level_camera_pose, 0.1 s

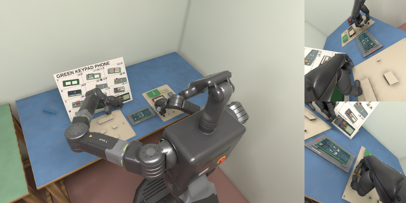R 130 989 803, -1 100 -1, -54 0 84, 0, tips 17 36 106, 19 55 108, 6 43 67, -10 41 60, -21 40 55. L -153 983 785, 0 100 0, -79 0 -61, 29, tips 16 -16 107, 16 -78 108, 6 -44 74, -10 -40 66, -22 -39 60. Base. Camera 1015, 6 74 67, 100 -9 0
R533747451499600499446500584000t500500500i500500500m500500500r500500500l500500500 L462746446500600500421500439029t500500500i500500500m500500500r500500500l500500500 B500500500

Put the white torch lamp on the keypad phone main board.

R518747448499600499447500585000t500503499i500498499 L462746446500600500421500439030t500499500
